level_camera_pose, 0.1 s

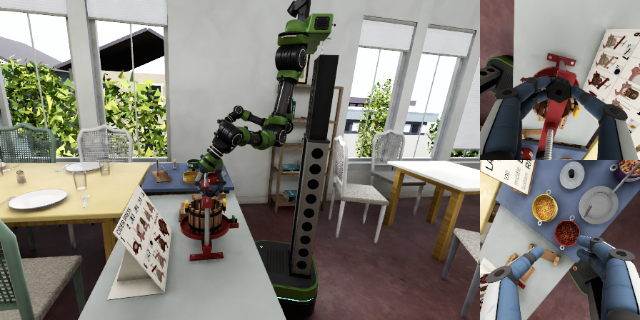R -130 319 1639, -35 94 3, 61 20 77, 51, tips 0 -35 145, 12 34 147, -12 34 147. L -96 370 854, 0 100 0, -94 0 -34, 29, tips 0 24 144, 12 -22 146, -12 -23 146. Base. Camera 1386, 1 27 96, 100 -5 0
R467580660465594503561520577051t500500500i500500500m500500500 L476592464500600500406500466029t500500500i500500500m500500500 B500500500

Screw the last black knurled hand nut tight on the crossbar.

R468580660465594503561520577051 L473594461502600500407502464014t500469486i500528488m500526489
